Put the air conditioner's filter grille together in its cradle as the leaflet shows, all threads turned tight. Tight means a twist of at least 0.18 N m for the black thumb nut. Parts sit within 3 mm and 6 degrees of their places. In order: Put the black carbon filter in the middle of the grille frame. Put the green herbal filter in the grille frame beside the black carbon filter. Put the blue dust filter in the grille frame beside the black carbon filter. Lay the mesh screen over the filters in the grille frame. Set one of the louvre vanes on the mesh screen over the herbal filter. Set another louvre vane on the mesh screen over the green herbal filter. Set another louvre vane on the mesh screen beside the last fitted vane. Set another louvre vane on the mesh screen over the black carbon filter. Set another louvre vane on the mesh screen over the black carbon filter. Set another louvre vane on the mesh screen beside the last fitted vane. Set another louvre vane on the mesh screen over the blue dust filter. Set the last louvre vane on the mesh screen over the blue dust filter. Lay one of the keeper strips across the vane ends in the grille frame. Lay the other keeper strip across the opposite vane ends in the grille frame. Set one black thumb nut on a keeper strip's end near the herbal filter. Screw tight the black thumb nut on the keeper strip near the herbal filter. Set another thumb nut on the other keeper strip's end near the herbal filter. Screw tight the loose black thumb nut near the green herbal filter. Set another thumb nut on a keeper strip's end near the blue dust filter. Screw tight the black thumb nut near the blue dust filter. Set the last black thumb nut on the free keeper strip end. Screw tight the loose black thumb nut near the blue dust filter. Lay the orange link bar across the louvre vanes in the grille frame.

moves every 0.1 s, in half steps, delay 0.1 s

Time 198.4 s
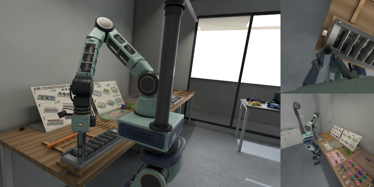C510 R449592393500600500488500599025e451458453

R500500500499614498500e515478474
R500500500500618500500
R502500499500618500500
R502502499500616500500e519476466
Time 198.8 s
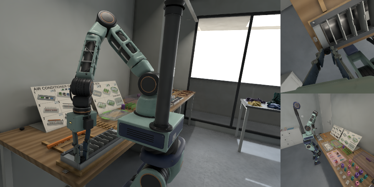C510 R449592393500600500567500574025e454452447

R502502499500616500500
R500502500500618500500
R500502500500616500500
R500502500500616500500
